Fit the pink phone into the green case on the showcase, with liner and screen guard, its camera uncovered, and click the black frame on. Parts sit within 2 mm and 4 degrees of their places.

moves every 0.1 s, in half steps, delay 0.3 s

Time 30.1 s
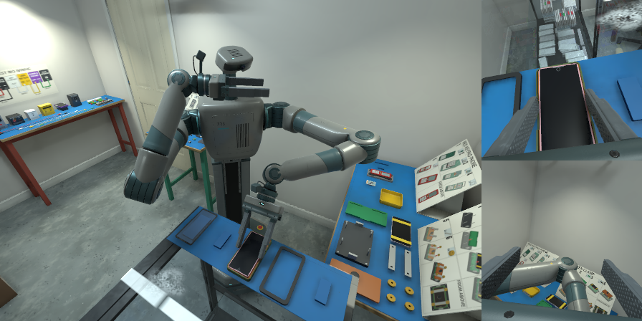C533 R520552436600507504504496400128e423612390 L504666365466571438414505552073e607603429

hold
hold
hold
hold
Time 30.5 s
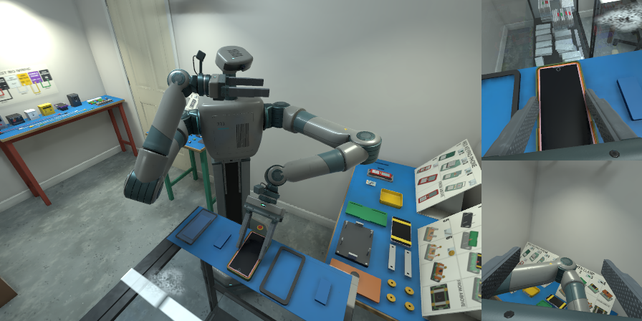C533 R520552436600507504504496400128e423612390 L504667365464571439414501552073e609605429

hold
L501498501
hold
hold
L501498501500500500521
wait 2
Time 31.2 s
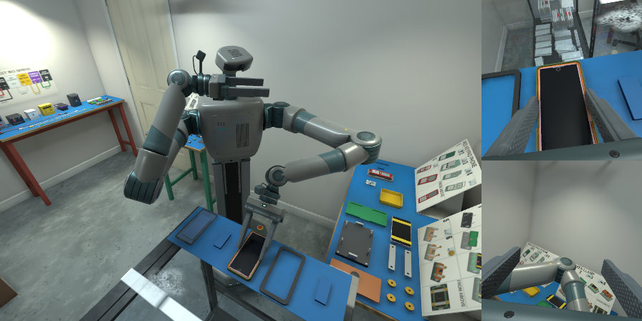C533 R520552436600507504504496400128e423612390 L505667365464571439414501552073e609605430

hold
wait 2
L499482504
L496468507
L474456525e486466491
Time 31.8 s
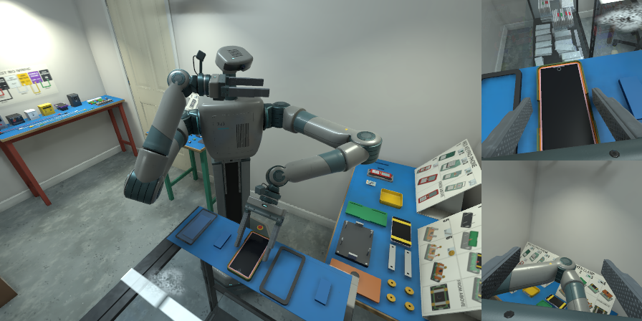C533 R520552436600507504504496400128e423612390 L505667365464571439414501552094e609605430

L450456547501500499500
L422466572
L405478589503500497500e420484453
L395488599e405490447
